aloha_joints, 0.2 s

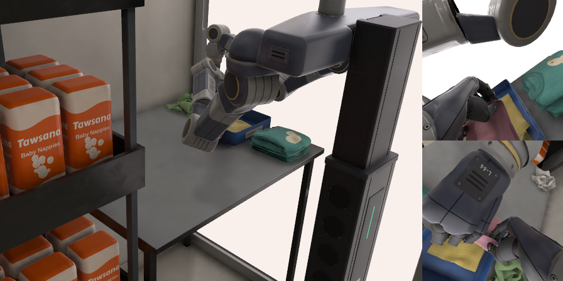R joints 10 59 -18 53 28 -109 -81, 585 -219 926, -1 -45 -89, 0 89 -45, 2, tips 17 44 121, 21 61 125, 4 62 124, -13 57 121, -27 60 109. L joints -18 47 -30 61 61 -65 -49, 475 -221 924, 0 -30 -95, -2 95 -30, 0, tips 15 -45 121, 21 -60 124, 4 -60 124, -13 -57 122, -27 -59 110. Torso joints 594. Base. Camera -556 1014 1560, 61 -66 -44, -71 -70 6
[-0.308, 0.829, -0.516, 1.072, 1.069, -1.130, -0.852, 0.00, 0.015, -0.045, 0.121, 0.021, -0.060, 0.124, 0.004, -0.060, 0.124, -0.013, -0.057, 0.122, -0.027, -0.059, 0.110, 0.175, 1.033, -0.322, 0.921, 0.482, -1.894, -1.409, 0.02, 0.017, 0.044, 0.121, 0.021, 0.061, 0.125, 0.004, 0.062, 0.124, -0.013, 0.057, 0.121, -0.027, 0.060, 0.109, 0.594, 0.000, 0.000, 0.000]

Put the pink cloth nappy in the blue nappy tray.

[-0.361, 0.842, -0.513, 0.994, 1.073, -1.062, -0.879, 0.00, 0.017, -0.054, 0.117, 0.021, -0.051, 0.121, 0.004, -0.058, 0.123, -0.013, -0.058, 0.122, -0.027, -0.059, 0.110, 0.210, 1.017, -0.327, 0.901, 0.475, -1.868, -1.455, 0.00, 0.017, 0.057, 0.115, 0.021, 0.051, 0.122, 0.004, 0.058, 0.123, -0.013, 0.057, 0.121, -0.027, 0.060, 0.109, 0.594, 0.000, 0.000, 0.000]
